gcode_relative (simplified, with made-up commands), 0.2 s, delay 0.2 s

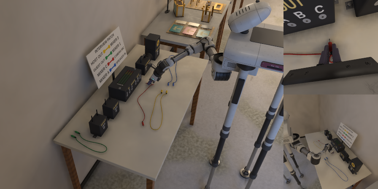R 760 -75 19, 50 -1 -87, 1 -100 1, 11. Base. Camera 138 1508 1361, 30 -70 -65, -92 -40 0

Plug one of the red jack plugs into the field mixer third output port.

G91 G1 X0.0 Y0.1 Z-3.1 A0.0 B0.0 C0.0 S0.0
